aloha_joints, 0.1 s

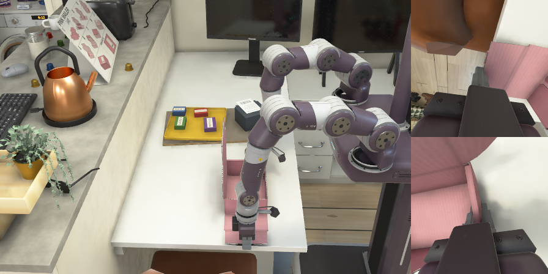R joints -22 58 17 112 17 -34 5, 435 -65 24, 48 0 -88, 1 -100 1, 13. L joints 17 64 2 103 -5 12 -11, 426 317 19, 1 0 -100, 2 -100 0, 0. Torso joints 711. Base. Camera 410 1379 1164, 10 -82 -56, -100 -8 -5
[0.301, 1.109, 0.035, 1.789, -0.081, 0.207, -0.197, 0.00, -0.385, 1.006, 0.294, 1.958, 0.302, -0.597, 0.085, 0.14, 0.711, 0.000, 0.000, 0.000]

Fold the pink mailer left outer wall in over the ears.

[0.295, 1.075, 0.028, 1.812, 0.044, 0.247, -0.313, 0.00, -0.395, 1.032, 0.312, 1.946, 0.303, -0.660, 0.098, 0.08, 0.710, 0.000, 0.000, 0.000]
